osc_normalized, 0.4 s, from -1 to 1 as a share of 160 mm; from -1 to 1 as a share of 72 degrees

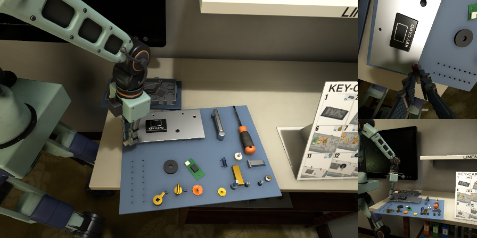R 323 76 66, -11 -13 -98, 76 -65 0, 13. Base. Camera 506 -229 613, -7 59 -81, 99 16 3

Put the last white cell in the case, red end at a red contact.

[-0.226, 0.422, 0.032, 0.001, -0.001, 0.527, 0.86, 0.000, 0.000, 0.000]
